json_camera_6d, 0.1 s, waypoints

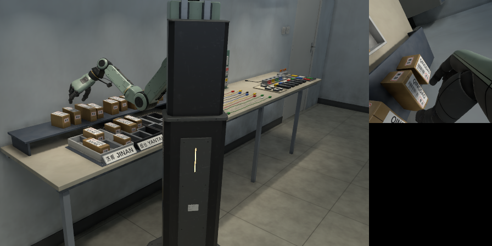R -617 -131 1891, -45 64 63, -66 24 -71, 40, tips 20 16 149, 20 96 150, 8 53 89, -13 48 80. Base. Camera 666, 3 -94 -34
{"arm": {"position": [-0.617, -0.131, 1.891], "rotation": [0.605, 0.731, -0.317, -0.660, 0.237, -0.713], "gripper": 0.040, "thumb": [0.020, 0.016, 0.149], "index": [0.020, 0.096, 0.150], "middle": [0.008, 0.053, 0.089], "ring": [-0.013, 0.048, 0.080]}, "base": [0.000, 0.000, 0.000]}

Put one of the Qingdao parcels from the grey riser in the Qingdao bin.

{"arm": {"position": [-0.645, -0.128, 1.889], "rotation": [0.598, 0.737, -0.315, -0.666, 0.239, -0.706], "gripper": 0.039, "thumb": [0.020, 0.015, 0.149], "index": [0.020, 0.096, 0.150], "middle": [0.008, 0.053, 0.090], "ring": [-0.013, 0.049, 0.079]}, "base": [0.000, 0.000, -0.001]}
